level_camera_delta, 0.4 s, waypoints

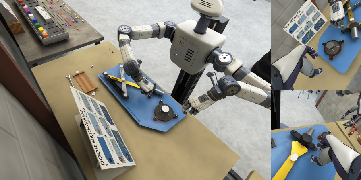R 114 760 603, -1 100 0, 94 1 -34, 10, tips 15 26 124, 16 60 124, 6 43 74, -10 40 66, -21 39 59. L 333 664 422, 0 100 1, 97 0 23, 47, tips 15 -16 124, 24 -78 125, 6 -78 125, -10 -41 66, -21 -39 60. Base. Camera 826, 5 77 63, 100 -6 0

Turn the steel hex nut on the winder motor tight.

R513501505500500500504t500500500i498510502m500500499r500500500l500500500 L501500500500500500499t500500500i500500500m500500500r500500500l500500500 B500500500
